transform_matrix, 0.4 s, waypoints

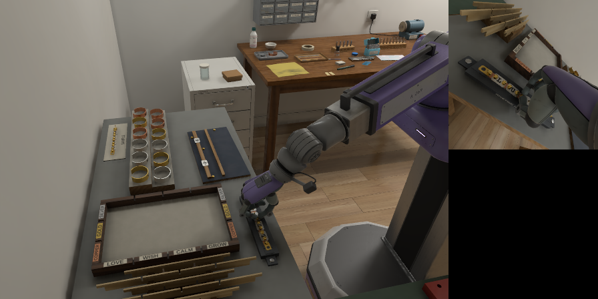R 639 220 12, 0 0 -100, 100 5 0, 0, tips 18 38 103, 20 55 103, 7 32 71, -8 28 65, -18 31 57. Base. Camera 808 822 652, -12 -82 -56, -99 15 -1
matrix: -0.052 0.999 -0.001 0.639 0.999 0.052 0.000 0.220 0.000 -0.001 -1.000 0.012; gripper: 0.000; thumb: 0.018 0.038 0.103; index: 0.020 0.055 0.103; middle: 0.007 0.032 0.071; ring: -0.008 0.028 0.065; little: -0.018 0.031 0.057
base: 0.000 0.000 0.000

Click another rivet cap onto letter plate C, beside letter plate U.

matrix: -0.052 0.999 0.000 0.639 0.999 0.052 0.000 0.220 0.000 0.000 -1.000 0.012; gripper: 0.003; thumb: 0.018 0.032 0.104; index: 0.018 0.066 0.105; middle: 0.007 0.033 0.079; ring: -0.008 0.029 0.068; little: -0.017 0.030 0.064
